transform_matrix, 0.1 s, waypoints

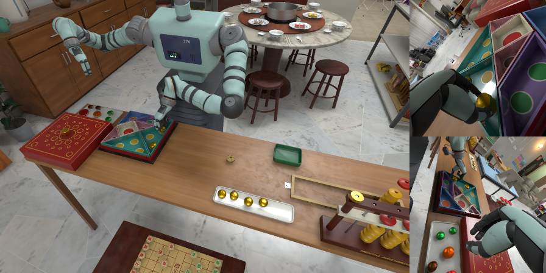R 298 -404 221, -1 0 -100, 63 77 -1, 12, tips 13 27 104, 18 52 105, 3 52 105. L 364 -17 40, 0 0 -100, -97 25 0, 16, tips 15 -20 105, 12 -59 105, 5 -38 55. Base. Camera 1030 419 727, -68 -23 -70, -32 95 -1
right matrix: -0.775 0.632 -0.009 0.298 0.632 0.775 0.000 -0.404 0.007 -0.005 -1.000 0.221; gripper: 0.012; thumb: 0.013 0.027 0.104; index: 0.018 0.052 0.105; middle: 0.003 0.052 0.105
left matrix: -0.251 -0.968 -0.001 0.364 -0.968 0.251 0.004 -0.017 -0.003 0.001 -1.000 0.040; gripper: 0.016; thumb: 0.015 -0.020 0.105; index: 0.012 -0.059 0.105; middle: 0.005 -0.038 0.055
base: 0.000 0.000 0.000

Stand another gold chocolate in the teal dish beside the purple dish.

right matrix: -0.775 0.632 -0.008 0.298 0.632 0.775 -0.001 -0.403 0.006 -0.006 -1.000 0.221; gripper: 0.013; index: 0.018 0.051 0.105; middle: 0.003 0.051 0.105
left matrix: -0.251 -0.968 -0.004 0.364 -0.968 0.251 0.006 -0.017 -0.005 0.005 -1.000 0.029; gripper: 0.002; thumb: 0.014 -0.026 0.104; index: 0.014 -0.053 0.104; middle: 0.005 -0.037 0.055
